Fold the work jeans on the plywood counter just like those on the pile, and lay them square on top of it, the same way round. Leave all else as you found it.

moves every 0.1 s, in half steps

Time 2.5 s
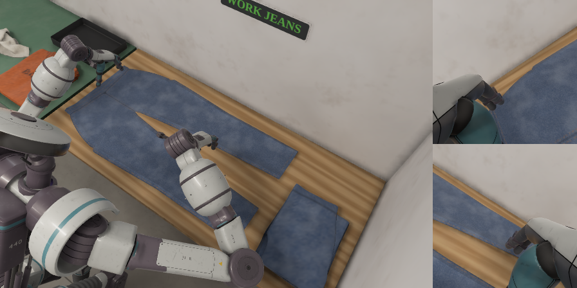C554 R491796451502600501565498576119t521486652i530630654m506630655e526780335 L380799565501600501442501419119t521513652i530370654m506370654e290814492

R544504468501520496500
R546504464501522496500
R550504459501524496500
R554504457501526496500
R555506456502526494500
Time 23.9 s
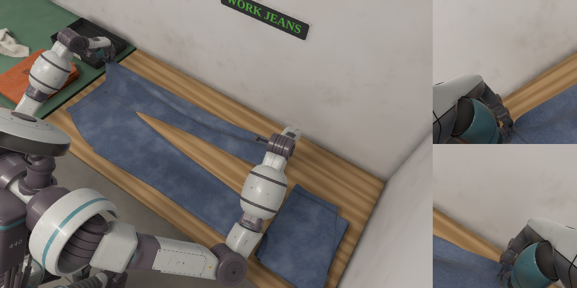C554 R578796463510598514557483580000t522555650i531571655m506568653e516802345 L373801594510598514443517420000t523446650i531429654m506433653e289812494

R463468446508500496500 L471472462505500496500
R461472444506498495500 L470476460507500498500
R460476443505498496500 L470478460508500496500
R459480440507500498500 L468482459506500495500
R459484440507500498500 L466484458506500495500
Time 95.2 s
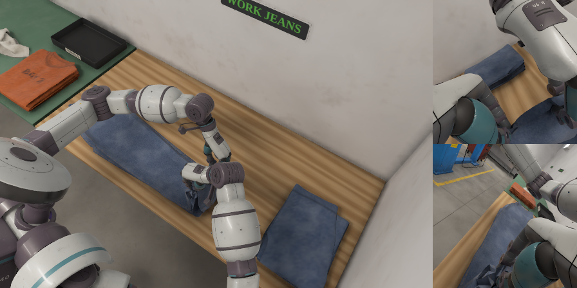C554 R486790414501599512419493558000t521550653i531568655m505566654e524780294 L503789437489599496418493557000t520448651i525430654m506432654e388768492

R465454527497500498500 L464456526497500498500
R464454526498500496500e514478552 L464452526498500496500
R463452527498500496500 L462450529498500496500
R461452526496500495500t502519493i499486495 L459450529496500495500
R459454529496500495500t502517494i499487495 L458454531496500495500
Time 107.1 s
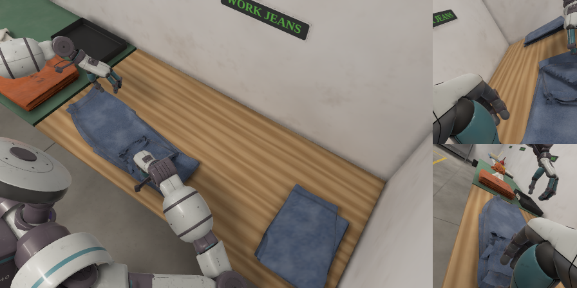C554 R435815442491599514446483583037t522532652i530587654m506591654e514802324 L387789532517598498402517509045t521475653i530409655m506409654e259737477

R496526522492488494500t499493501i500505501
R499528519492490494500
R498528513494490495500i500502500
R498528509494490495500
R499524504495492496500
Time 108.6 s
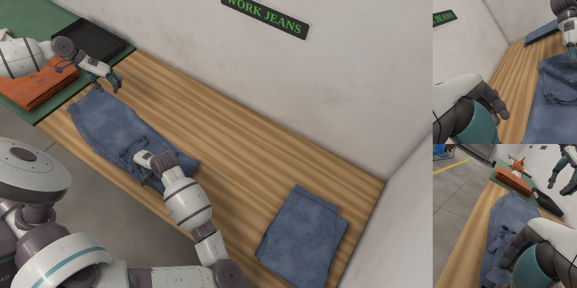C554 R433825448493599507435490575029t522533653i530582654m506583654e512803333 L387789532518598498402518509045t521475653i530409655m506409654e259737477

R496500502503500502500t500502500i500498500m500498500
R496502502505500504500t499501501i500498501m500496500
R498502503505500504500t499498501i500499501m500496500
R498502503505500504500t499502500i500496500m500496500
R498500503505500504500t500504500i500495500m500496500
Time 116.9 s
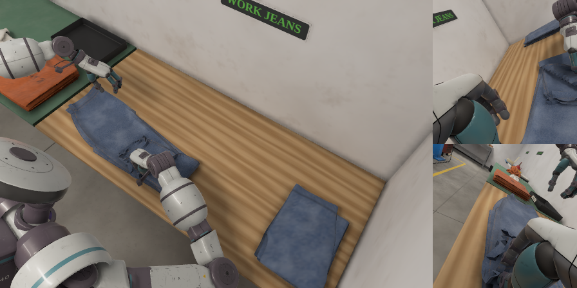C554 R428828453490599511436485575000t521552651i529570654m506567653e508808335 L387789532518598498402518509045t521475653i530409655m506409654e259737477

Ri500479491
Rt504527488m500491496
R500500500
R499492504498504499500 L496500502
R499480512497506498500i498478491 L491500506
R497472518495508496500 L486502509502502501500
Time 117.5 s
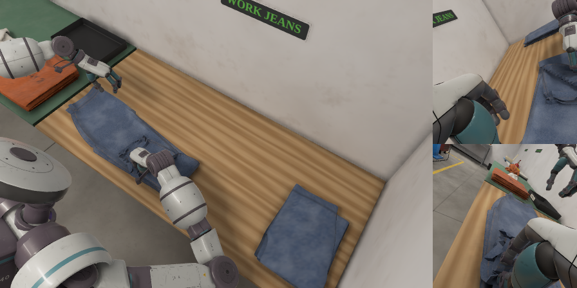C554 R428826454491599510437486577000t522552651i530570654m505567653e508807337 L386789532518598498402518509045t521475653i530409655m506409654e258736477

R496470519495510496500t504527487 L485502511
R496468522495512496500t505528487m501492496 L485502511499502502500
R498468523495514494500 L483500510499504502500
R499468524494516495500 L482502511
R497466528494516495500 L479502512502502501500
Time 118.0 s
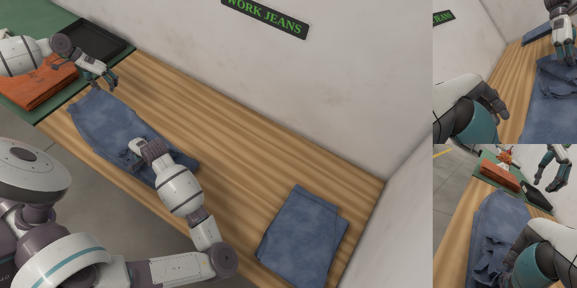C554 R427818459496600506446493584000t520552651i526570654m505566653e508803348 L382790535516599498402517512045t521475653i530409655m506409654e258735476

R496464529492516494500e498468553 L478502513500504503500
R496462532492516494500 L478500513
R497464535492518494500 L479502515500504503500
R498468536491520496500 L477502515
R497476538491522496500 L477502515502504501500
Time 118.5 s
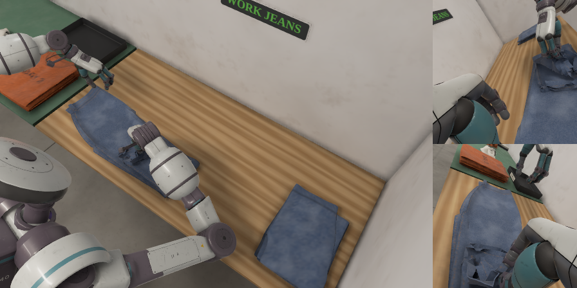C554 R427809467500600498461502592000t520552651i526570654m505566653e506795363 L376790539514599498402515515045t521475653i530409655m506409654e257734476

R496484542489522495500 L475502514502504501500
R495492544488524493500 L474502515500504503500
R497494548486526495500 L474502515500504503500
R497498548488526496500 L477502515499504502500
R499498546488524496500 L477502515499504502500
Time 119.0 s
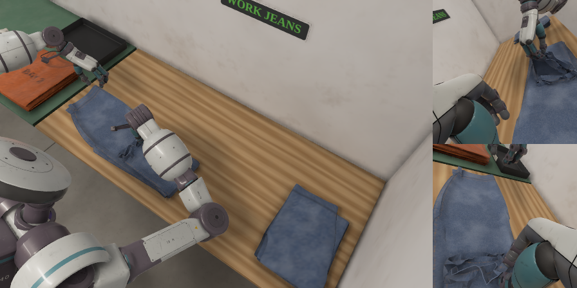C554 R426807479502599486483515597000t520552651i526570654m505566653e499789378 L369791543513599498403513519045t521475653i530409655m506409654e257733475

R498506543490522497500 L477502515500504503500
R499514542490522497500 L477502515
R502524538488520499500 L478502513500504503500
R500528537490518500500m502491496 L478502513
R501532536491518498500 L478502513500504503500
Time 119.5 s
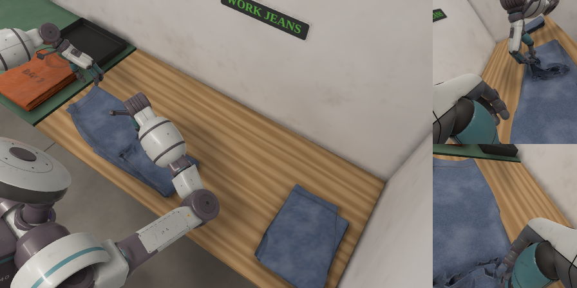C554 R426811489499597474502526597000t520552651i526570654m505567653e491787389 L363791547511599498403511522045t521475653i530409655m506409654e257734476

R502532534491516498500e478496526 L479502512
R501528533493514500500e478496523 L481500513502502501500
R500526530493514500500e476498522 L482500511500502503500
R500526527493514500500 L483500510500504503500
R501526526494514501500 L486504509
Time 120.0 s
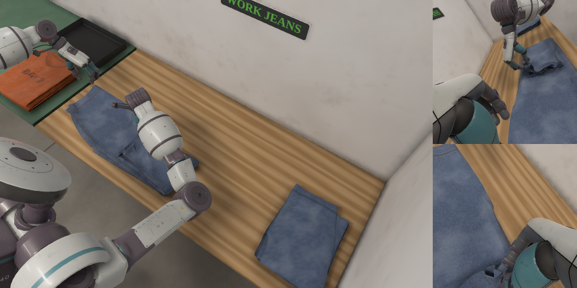C554 R426819497495594467515534593000t520552651i526570654m506567653e484786396 L358792550509600498404509525045t521475653i530409655m506409654e258734476

R501524523494510501500e485494517 L486502509500502500500
R501522518494508501500e491486516 L487500508
R501512513497506500500e496488509
L499500502
R500500500
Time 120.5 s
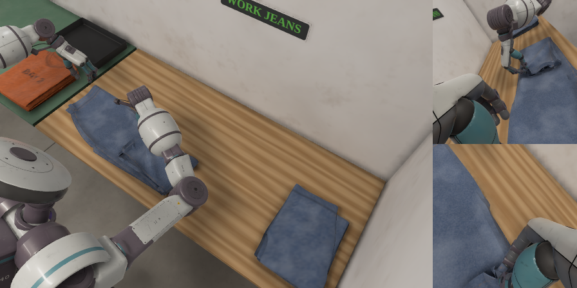C554 R426823501491593463521538590000t520552651i526570654m506567653e481784399 L355792551509600498404509526045t521475653i530409655m506409654e258734476

hold
hold
hold
hold
R498506499e503496500
R496510499e507488500
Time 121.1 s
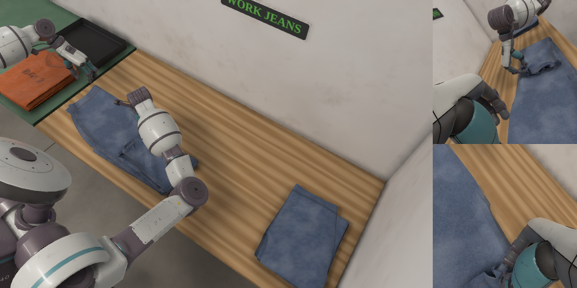C554 R426824501491593464521537590000t520552651i526570654m506567653e482784398 L355792551509600498404509526045t521475653i530409655m506409654e258734476

R494512498e508488499
R495510496e508488499
R495508496t504520492i503483493m500495497e506492499
R497504498t503505499i503493498m500500499
R498502499502500501500t501491502i503504500m500508501
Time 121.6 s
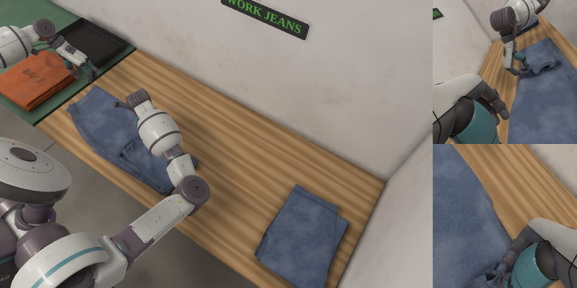C554 R425826500491593464521537590000t521550652i528570654m506568653e483782398 L355792551509600498404509526045t521475653i530409655m506409654e258734476

R500498500503500500500t501493502i502501500m500504501
R500496500504500498500t500489501i502505500m500507501
R498496499506500499500t500495501i501502501m500502501
R501494498508500499500t500495500i500505500m500505500
R503492500508500499500t500499500i500502500m500501500
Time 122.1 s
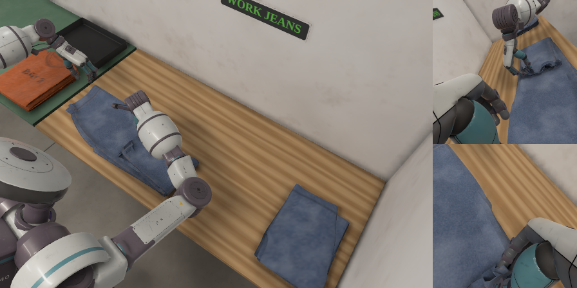C554 R425825500493595469521532592015t521540653i530575655m506576655e485782397 L355792551509600498404509526045t521475653i530409655m506409654e258735476

R503492500508498499500t500496500i500504500m500504500
R500490500508496499500t500499500i500501500m500501500
R499484502510494497500t500496500i500504500m500504500
R498478503510492497500t500499500i500501500m500501500
R496470505508486499500t500496500i500504500m500504500
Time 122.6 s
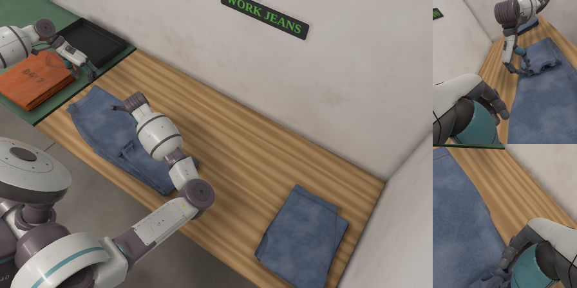C554 R425820501496597477517524596022t521537653i530579655m506579655e487782395 L355792551509600498404509526045t521475653i530409655m506409654e258734476

R494462505507482500500t500493500i500507500m500507500
R491460506506480502500t500490500i500510500m500510500
R488460503506478502500t500489500i500511500m500511500
R482462504508478503500t500492500i500508500m500508500e507482500
R478464503508480503500
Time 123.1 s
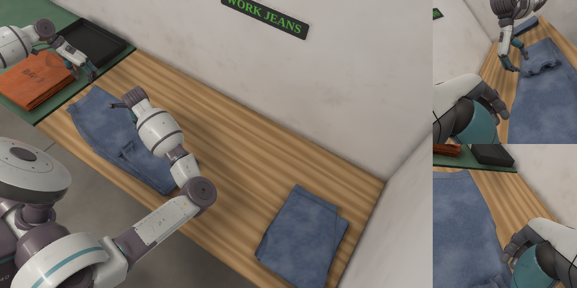C554 R421810503499598483498517598048t521524653i530592655m506592655e489778395 L355792551509600498404509526045t521475653i530409655m506409654e258734476

R476468505506480502500
R471470506506480502500
R468472506509480502500
R468474506509480502500
R466478505506480502500
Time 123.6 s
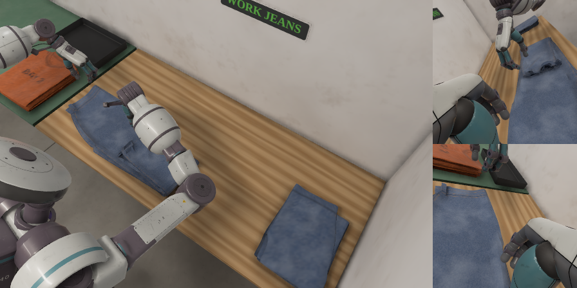C554 R414802504500599489479511597050t521523653i530593655m506593655e488775397 L355792551509600498404509526045t521475653i530409655m506409654e258734476

R463480503506478502500
R462484504508478503500
R462484504508480503500e493496510
R462486504509480502500e496480512
R462488504507480500500e506460509
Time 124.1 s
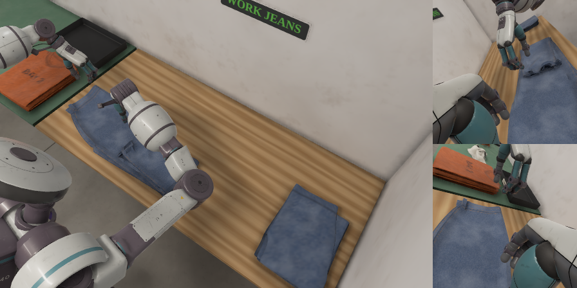C554 R403798506501600496460504592050t521523653i530593655m506593655e486773400 L355792551509600498404509526045t521475653i530409655m506409654e258735476

R459488505508480503500e505454511
R462492504506480502500e503458510
R476496502503488502500e500476507
Re503492500
hold
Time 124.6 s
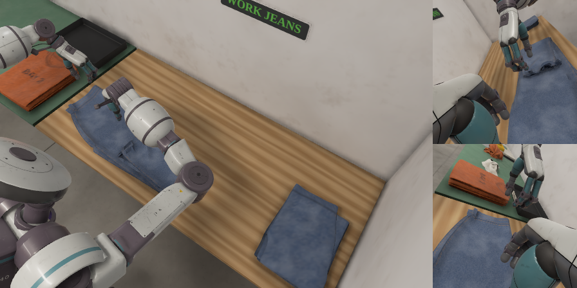C554 R397797507500600500451500587050t521523653i530593655m506593655e487765402 L355792551509600498404509526045t521475653i530409655m506409654e258734476

R503498500502500501500
R500500500
R500500500
R501500498 L501500498
R505500496 L507500498500502500500 B500502501
R510500493 L512500494 B501503503
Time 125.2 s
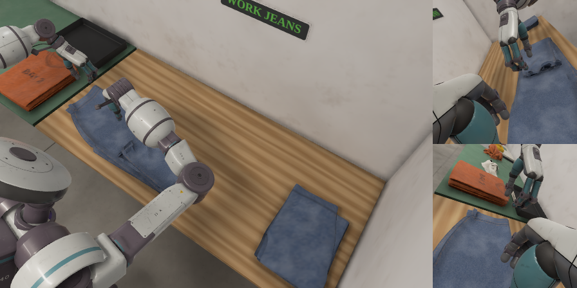C554 R397797506500600500451500587050t521523653i530593655m506593655e487765402 L356792551509600498404509526045t521475653i530409655m506409654e258735476

R513502492500502500500 L515500493 B501505504
R515502489 L518502493500502500500 B501506504
R519500487498502499500 L522502491 B501507505
R522498484498502499500 L525500486499502502500 B502507506
R527500480500504500500 L530498482500504500500 B502508507
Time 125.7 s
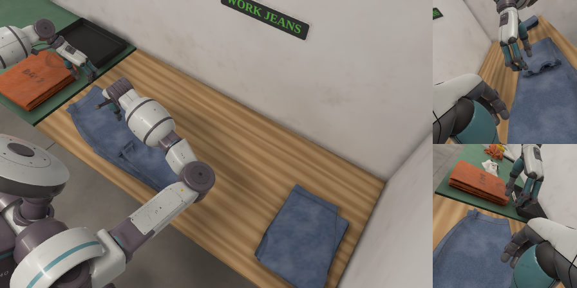C554 R397797506500600500450500587050t521523653i530593655m506593655e488765403 L355792551509600498404509526045t521475653i530409655m506409654e255738478

R531502478 L535500483500504500500 B502510507
R532500476500502500500 L537500483 B502511508
R533498475498504499500 L539502481500504500500 B503512509
R535500473e531496471 L544502478 B503513510
R540500472499504502500e535498466 L547500477500504500500 B503513511
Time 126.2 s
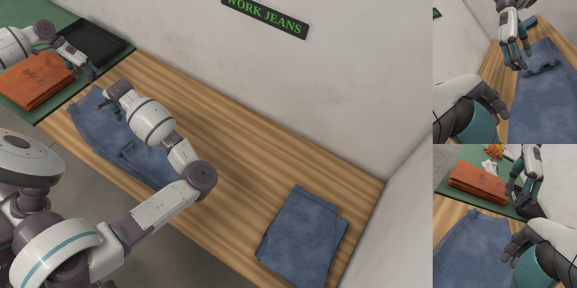C554 R397797506500600500450500587050t521523653i530593655m506593655e490766405 L355792551509600498404509526045t521475653i530409655m506409654e250743483

R541500468499504502500 L549500477500506500500 B503514511
R544500468500506500500 L551500475 B503515511
R544500468 L552500473500504500500e519528514 B503516512
R545500466498504499500 L553502472498506499500e523526517 B503516513
R546500464498506499500 L556502471498506499500 B503516513
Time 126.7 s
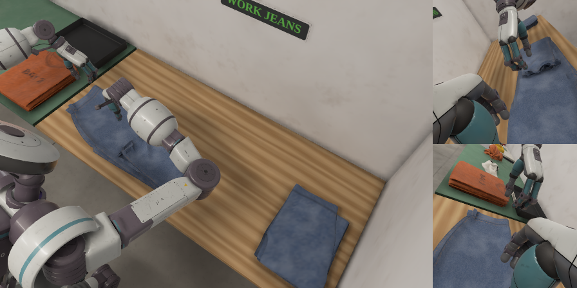C554 R397797506500600501450500587050t521523653i530593655m506593655e492767407 L355792551509600498404509526045t521475653i530409655m506409654e244751489

R549502464 L557500473500504500500 B503516513
R550500462499504502500 L558500471500506500500 B504517513
R550500462499506502500e535500452 L558500471500506500500 B504517513
R550502465498506499500e537496450 L558500471500506500500 B504517513
R549500464498506499500e535496452 L557500470 B503517513
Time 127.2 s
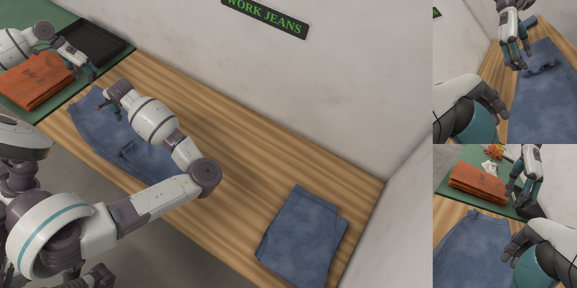C554 R397797506500600500451500587050t521523653i530593655m506593655e494768408 L356792551508600498404509527045t521475653i530409655m506409654e240760496

R548500461e534500450 L557500470500504500500 B503517513
R547500463500504500500e532500449 L557502470500506500500 B503517513
R548500465500506500500 L556500471498506499500 B504516513
R546500467 L555502473498506499500 B504516512
R546500467497504500500 L553500475 B503515512
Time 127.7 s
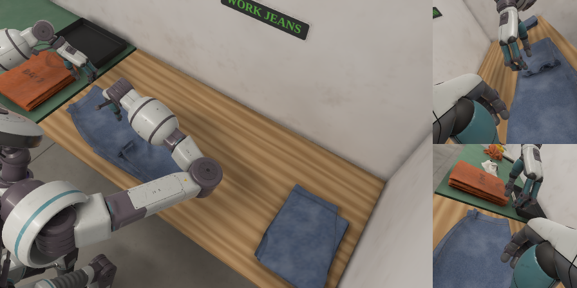C554 R397797506500600501450499587050t521523653i530593655m506593655e494768409 L356792551509600497404509526045t521475653i530409655m506409654e236767504

R544500468498506499500 L551498475500504500500 B503515512
R539500467 L546500474500504500500 B503514511
R537500470500504500500 L545500476500504500500 B503514510
R537500473499504502500 L545500479500504500500e530512517 B503513510
R536500474499504502500 L541500481500504500500e528510516 B502512509
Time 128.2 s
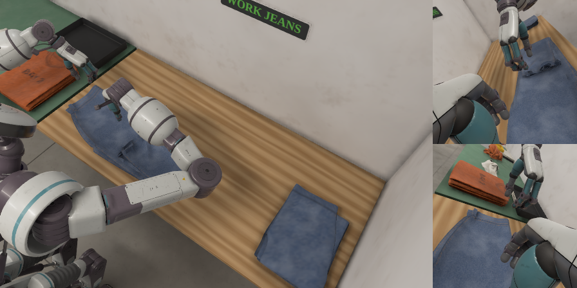C554 R397797506500600500451500587050t521523653i530593655m506593655e494768409 L355792551508600498404509526045t521475653i530409655m506409654e234772510

R532500476 L536500482500504500500e525510513 B502510508
R528500478500502500500 L533500482e523510512 B502510508
R526500482498504499500 L532500484500504500500 B502509507
R522500484e513490475 L527500487 B502508506
R519500487500502500500e512490477 L523500489 B502506505
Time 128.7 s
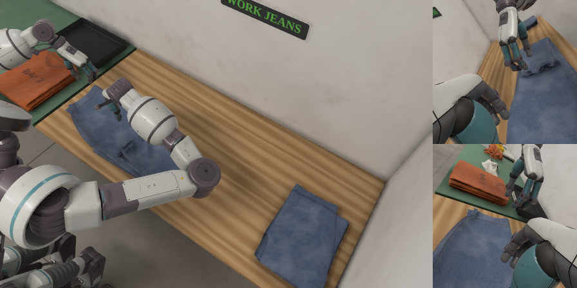C554 R397797506500600500451500587050t521523653i530593655m506593655e493767408 L355792551508600497404509526045t521475653i530409655m506409654e232775514

R517500487 L517500490 B501505505
R513500489 L514500491500502500500 B501504503
R509498494500502500500 L509500494 B500503502
R505500496 L507502498
hold
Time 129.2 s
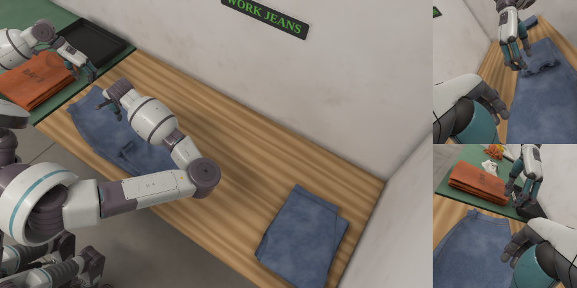C554 R397797506500600500451500587050t521523653i530593655m506593655e493767407 L355792551508600498404509526045t521475653i530409655m506409654e232776515

hold
L500498500
hold
R499500502
hold
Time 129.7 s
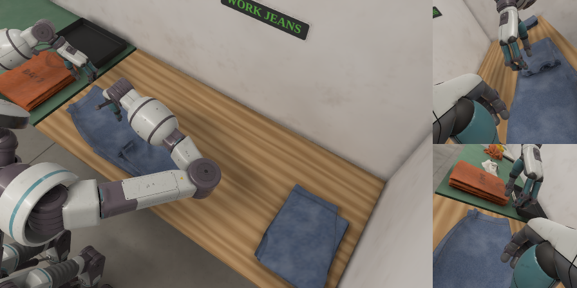C554 R397797506500600500451500587050t521523653i530593655m506593655e493767407 L356792551508600498404509526045t521475653i530409655m506409654e232776515

hold
R502500511500498500500 L495502496500502500500
R502502524t501496500i500503500m500503500 L488504493501504498500t501503500i500497500m500497500
R502504534497496500500t501495500i500504500m500504500 L483506493501504498500t501507500i500493500m500493500
R500504537497494500500 L482508491501504498500m500494500
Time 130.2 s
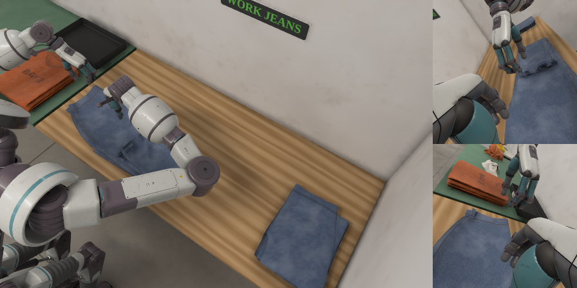C554 R398797510500600499449500586055t521521653i530595655m506596655e492767410 L353793550509600498404509528050t521477653i530407655m506406655e230775514

R499502539498494499500t500498500 L480508490501506498500
R496504542498494499500 L478510489501506498500
R494504545499494502500 L478510486501506498500
R490504547499494502500 L477512488501508498500
R487506548498494499500 L477516488501508498500
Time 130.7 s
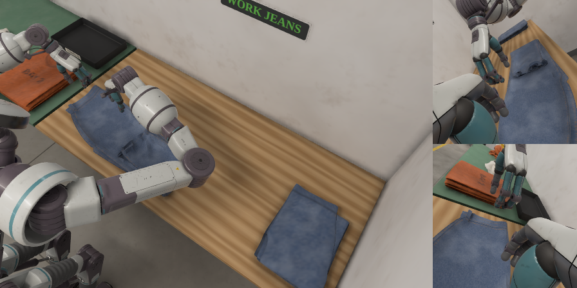C554 R396798522499600497444502583058t521519653i530597655m506597655e487768420 L348795546510599499406510534058t522481653i530403655m506403655e224774510

R483506550498494499500 L477518488501508498500
R478506551498492499500e473496547 L475518487501508498500
R475506551498492499500e472492549 L475518489501508498500
R473508550497492500500 L477522488501508498500
R472510552499492502500 L478526489501508498500
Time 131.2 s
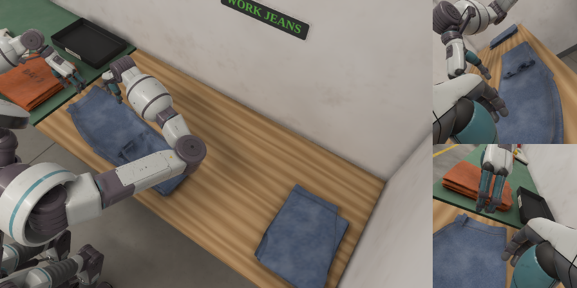C554 R391800535500600494438505579058t521519653i530597655m506597655e479767433 L341800543512599500409511541058t522481653i530403655m506403655e217773506

R469510552500492500500 L480528490501508498500
R466510550498492499500 L482528491501508498500
R463512547497492500500 L482528491501508498500
R461512546497492500500 L483528493503508500500
R461514546498492499500e457496545 L488530493503508500500
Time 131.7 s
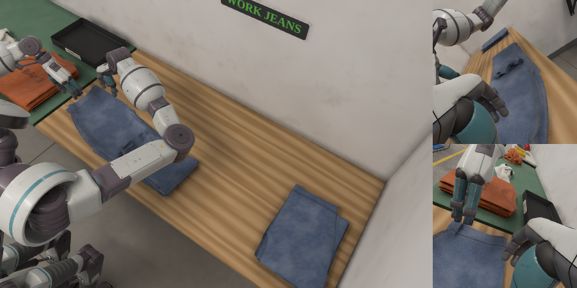C554 R381803548500600491432507573058t521519653i530597655m506597655e468768446 L337808541513599501413511547058t522481653i530403655m506403655e213772502

R460514545500492500500 L491530496501508498500
R459516542500492500500 L492530497501506498500
R460518540497492500500 L492528497501506498500e494496495
R460518538497492500500 L495528496501506498500
R460520535500492500500 L496526499501506498500
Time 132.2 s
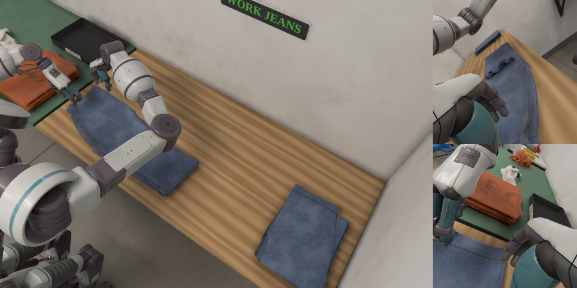C554 R371807559501599489427508568058t521519653i530597655m506597655e455768458 L335816540515599501416512553058t522481653i530403655m506403655e211773500

R461522533500492500500 L498524499501506498500
R465524531498494499500 L497520500501506498500
R465526527498494499500e457500528 L499520502
R467526525500494500500 L500518500500504500500
R471526523499494502500 L500516500
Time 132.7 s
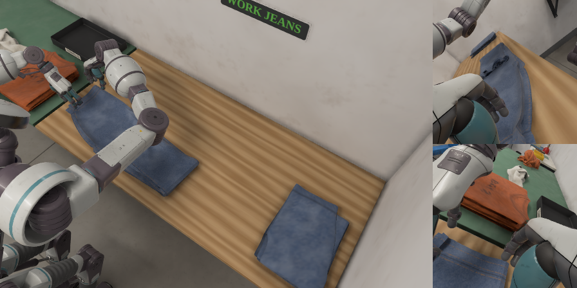C554 R361814567502599487423509563058t521519653i530597655m506597655e443770465 L334821540516599501419512557058t522481653i530403655m506403655e212775500

R475530517499494502500 L500514500
R481532513500494500500 L500514500
R486532509498496499500 L501514498
R488530506498496499500 L501514498
R493528502500496500500 L500512500
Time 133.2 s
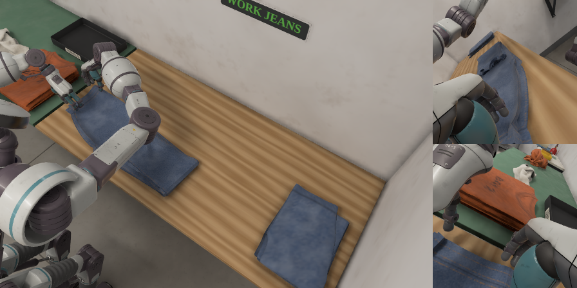C554 R356822570502599485420511559058t521519653i530597655m506597655e435773469 L334825540516599501419512557058t522481653i530403655m506403655e212777500

R496518499 L500508500
R500506500
hold
hold
hold
hold
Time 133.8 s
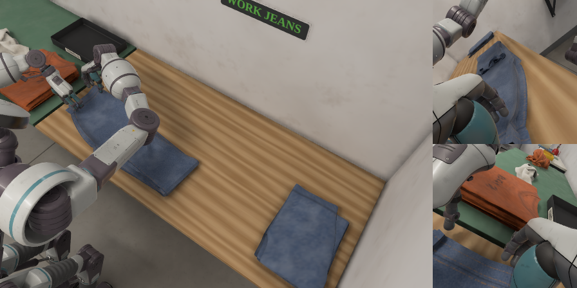C554 R355824570502599485419510558058t521519653i530597655m506597655e434775468 L334826540516599501419512557058t522481653i530403655m506403655e212777500

R500506500 L500504500
R500512500498500499500 L498508499501500498500
R500516500 L498512499
R500518500 L497514498498500499500
R500520500500500497500 L497516498498500499500
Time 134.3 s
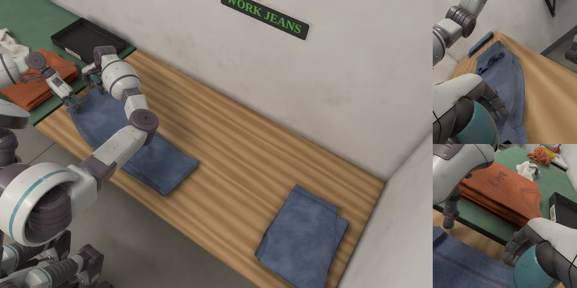C554 R356828570503599485419511558058t521519653i530597655m506597655e433776468 L334829539517599501419513557058t522481653i530403655m506403655e212777499

R500520500e496500502 L498516499498500499500
R497518500e496498502 L498512499500500497500
R500514500e499500502 L498510499
R500510500498500499500e496506499 L498506499
Rt500503500i500498500m500498500e497504500 Lt500498500i500502500m500502500
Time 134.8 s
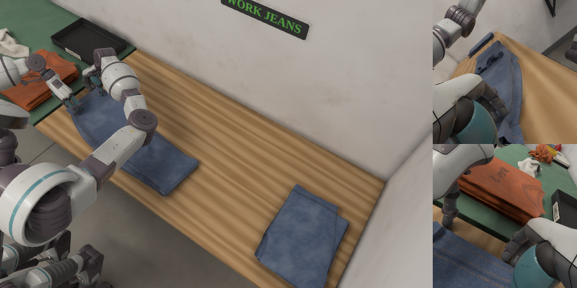C554 R355831570504599484419512558058t521519653i530597655m506597654e432776469 L334831539518598501419514557058t521481653i530403655m506403655e211778498

R504506498t500505500i500497500m500498500 L503504500t501496500i500501500m500501500
R505506496t501515498i500491499m500496499 L504504498498500499500t501490499i500505499m500503499
R508506496498500499500t502526495i499484497m500491498 L505506496t502480497i500511499m500505499
Rt503534491i499478495m500487497 L507504498497500498500t503469493i499519497m500510498
R505502496498500499500t502529491i499481495m500488498 L507502498t503468491i499521496m500512498
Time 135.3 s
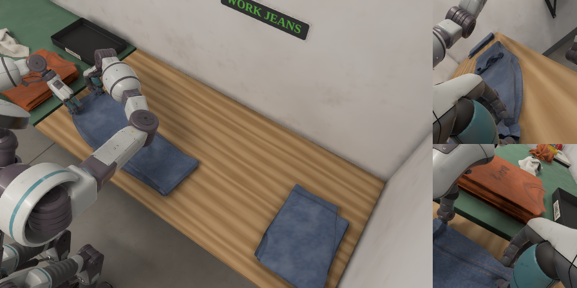C554 R357831569505599484419513558018t524543649i529577651m506587652e433777468 L335832538519598499420516557024t523458650i530417653m506411653e212779498

R502500497498500499500t501521494i500488498m500490499 L504502498t502475492i500518495m500512497
R504500498498500499500t500509498i500495500m500493500 L504502495500500497500t501487497i500511498m500509499
R504500498498500499500t499501501i500500502m500496501 L504502495t500499501i500504500m500505500
R504500498500500497500t499497502i500501501 L504502498498500499500t500504503i500501501
R504502498500500497500t498495503i500502502m500498501 L504502498498500499500t500505503m500501501
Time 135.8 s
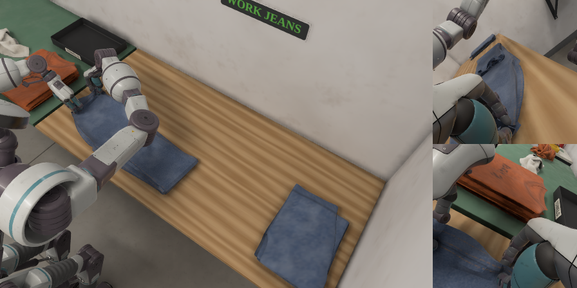C554 R358831568506598483420515557008t523548649i529574652m506580653e434776468 L336832538520598499420517557005t523449648i529425652m506421652e212779498

R504502498497500498500t498493502i500503501m500499500 L505502496497500498500t500507503i500499501m500499501
R505500496t498489503i501506502m500501501 L505502496t499514504i500494502m500497502
R505502496498500499500t498490503i501504502m500500502 L505502496498500496500t499513504m500499502
R505502496498500496500t499495502m500500501 Lt499507503i500496502m500499502
R505504496i500498501m500497501 L504502498498500496500i500502501m500503501
